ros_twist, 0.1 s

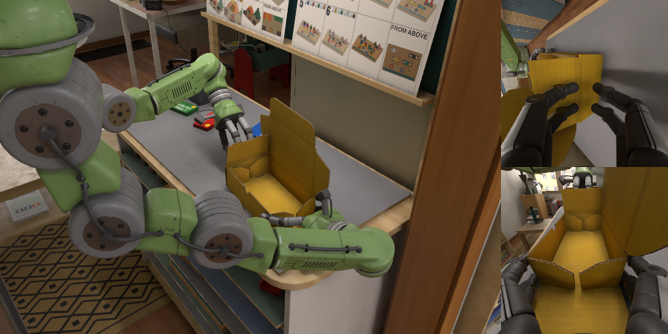R 536 -135 43, 8 96 -28, 100 -9 0, 124, tips 18 -80 140, 18 60 148, -18 60 147, -18 -80 141. L 553 93 80, -9 -74 -67, 8 66 -75, 20, tips 18 19 147, 18 -16 146, -18 -16 146, -18 19 146. Base. Camera -8 -737 718, 48 68 -56, 81 -59 -2

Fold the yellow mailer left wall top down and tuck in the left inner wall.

right_twist: {linear: {x: 0.002, y: 0.004, z: 0.000}, angular: {x: 0.00, y: 0.00, z: 0.00}}
right_gripper: {position: 0.109}
right_thumb: {thumb_x: 0.000, thumb_y: 0.000, thumb_z: 0.000}
right_index: {index_x: 0.000, index_y: 0.000, index_z: 0.000}
right_middle: {middle_x: 0.000, middle_y: 0.000, middle_z: 0.000}
right_ring: {ring_x: 0.000, ring_y: 0.000, ring_z: 0.000}
left_twist: {linear: {x: 0.002, y: -0.047, z: -0.012}, angular: {x: -0.05, y: -0.06, z: 0.02}}
left_gripper: {position: 0.024}
left_thumb: {thumb_x: 0.000, thumb_y: 0.000, thumb_z: 0.000}
left_index: {index_x: 0.000, index_y: -0.013, index_z: 0.011}
left_middle: {middle_x: 0.000, middle_y: 0.000, middle_z: 0.000}
left_ring: {ring_x: 0.000, ring_y: 0.000, ring_z: 0.000}
cmd_vel: {linear: {x: 0.000, y: 0.000}, angular: {z: 0.00}}
